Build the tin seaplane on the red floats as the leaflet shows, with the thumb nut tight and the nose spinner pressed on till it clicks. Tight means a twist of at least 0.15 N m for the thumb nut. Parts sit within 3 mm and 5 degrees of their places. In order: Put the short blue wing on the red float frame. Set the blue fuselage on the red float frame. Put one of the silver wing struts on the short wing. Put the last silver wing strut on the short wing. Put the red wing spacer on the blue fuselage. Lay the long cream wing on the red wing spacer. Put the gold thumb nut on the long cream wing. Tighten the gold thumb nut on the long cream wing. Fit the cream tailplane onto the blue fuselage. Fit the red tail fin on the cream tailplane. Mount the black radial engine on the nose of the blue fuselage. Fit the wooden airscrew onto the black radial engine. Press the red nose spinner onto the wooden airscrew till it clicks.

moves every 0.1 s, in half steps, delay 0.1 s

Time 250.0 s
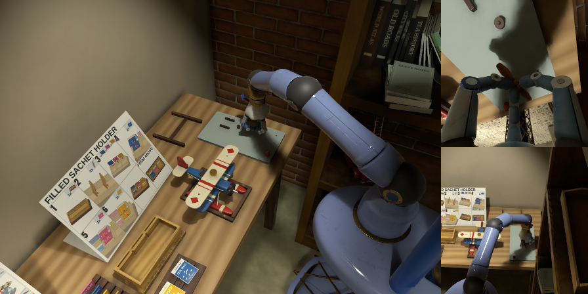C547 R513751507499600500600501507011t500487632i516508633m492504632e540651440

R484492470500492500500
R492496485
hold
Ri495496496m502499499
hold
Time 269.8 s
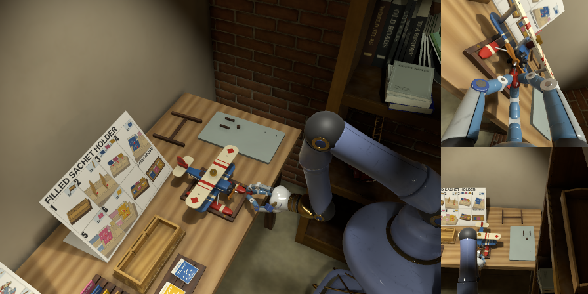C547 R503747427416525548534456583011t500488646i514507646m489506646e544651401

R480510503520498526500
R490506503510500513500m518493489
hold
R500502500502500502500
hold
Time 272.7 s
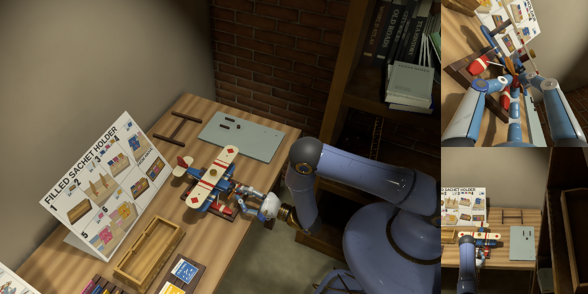C547 R495749429413499549543450575011t500488646i514507646m490506646e538669401

R498500500498502498500
R496500503
R493498505
R491498505
R493500505
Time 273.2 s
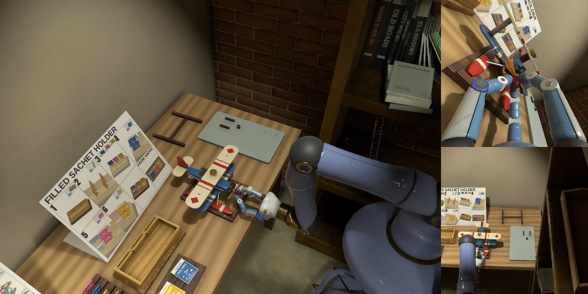C547 R494749429413500550543451575011t500488646i514507646m490506646e538668401

R491500505
R491500505
R491500505
hold
hold
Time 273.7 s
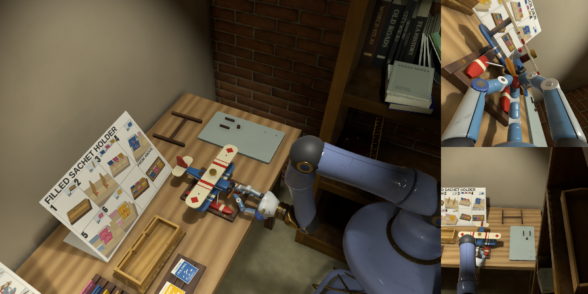C547 R493749430413500550543451575010t500488646i514508646m490506646e538668401

hold
Rt501512494m517493491
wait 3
R496500501
R500500498
R504500497
R506500497
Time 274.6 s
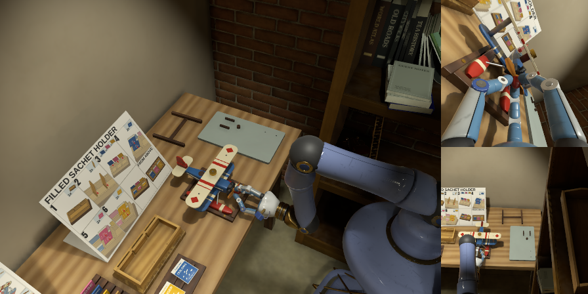C547 R494749430413500550543451575011t500488646i514508646m489507646e538668401

R506500497
Rt501512494m517493490
Rt501512494i480489487
Rt501512494
Rt501512494
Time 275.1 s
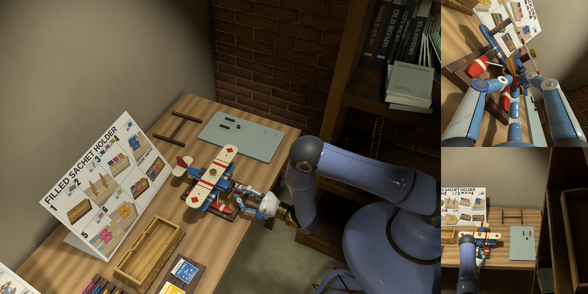C547 R494749430413500550543451575011t500488646i514508646m489507646e538668401

R504500497t501512494
R504500497t501512494
Rt501512494
Rt501512494
Rt501512494
Rt501512494
Rt501512494
Rt501512494
R502500498t501512494
R504500497t501512494
R504500497t501512494i480488487
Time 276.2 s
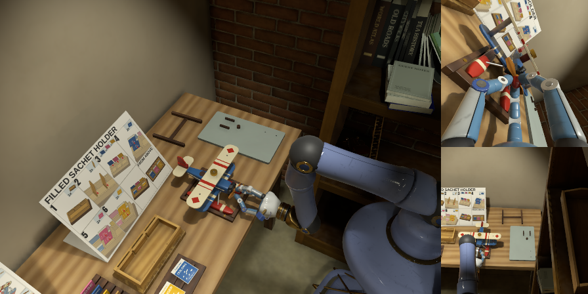C547 R495749429413500550543451575011t500488646i514508646m489507646e538668401

R506500497t501512494
Rt501512494
Rt502512494
Rt502512494
Rt502512494
Rt502512494
Rt502512494
Rt502512494
Rt502512494
Rt502512494
Rt502512494
R504500497t502512494
R502500500t502512494
R500500500t501509496i484491491m513494493
Rt500503499i494497498m505498498
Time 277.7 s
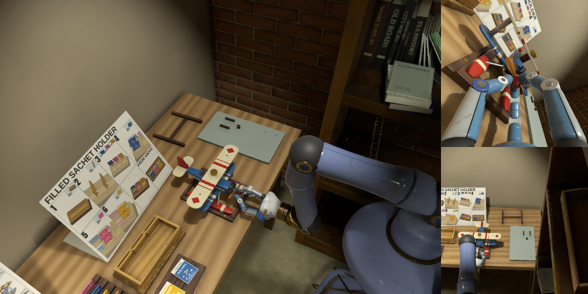C547 R495749429413500550543451575011t500488646i514508646m489507646e538668401

Rt500499500i501500500m499500500
Rt500499500i501501500m499501500
Rt500498499i501501499m499501499
Rt500498499i501501499m498501499
Rt500493500i504502500m494503500
Ri505503500
Ri503502500
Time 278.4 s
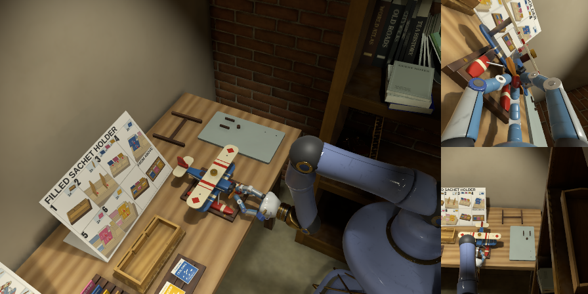C547 R495749429413500550543451575022t500482646i518511646m484510646e538668401

Rt500498500i501500500m498501500
Ri499499500
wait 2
R513500492
R528498484t500496500i503502500m497501500
R534488481497500494500t500491500i507504500m492504500
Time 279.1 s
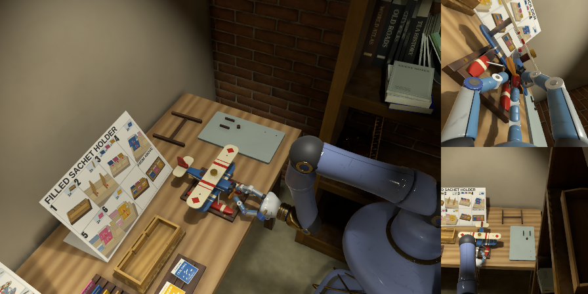C547 R496749429413500550543451575027t500479646i519511646m481511646e538668401

R534474481492500485500t500486500i512507500m488507500
R522452487484500474500t500486500i513507500m487508500
R511430494479502463500
R508420497476500455500
R509420495475500453500m498501500
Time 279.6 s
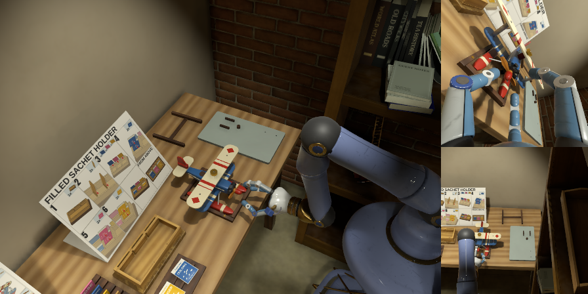C547 R503739425416522549534452581060t500462646i533519646m468519647e546645398

R510424497476500455500
R508428497476500457500
R506444499481500466500
R502462498487500478500
R498480500492500487500
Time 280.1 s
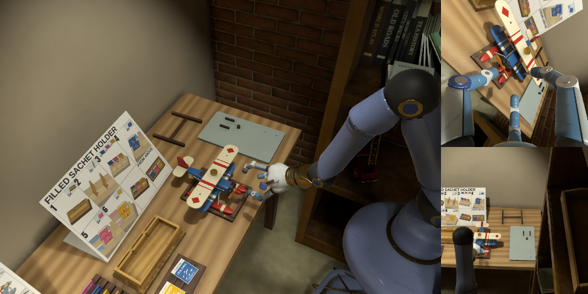C547 R505721423431561540517460590063t500460646i535520646m466520647e579609386

hold
hold
hold
hold
hold
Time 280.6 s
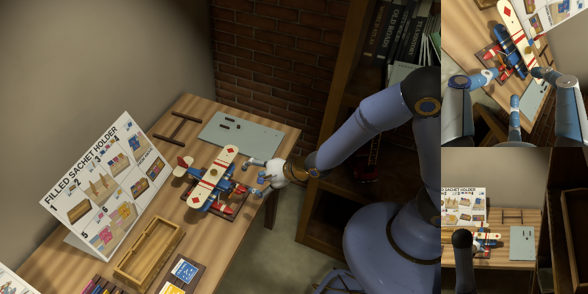C547 R505719423435566537514463592063t500460646i535520646m466520647e583606384

hold
hold
hold
hold
hold
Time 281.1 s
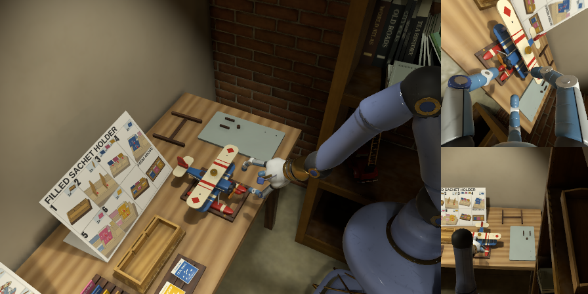C547 R505719423435566537515463592063t500460646i535520646m466520647e583607384

done
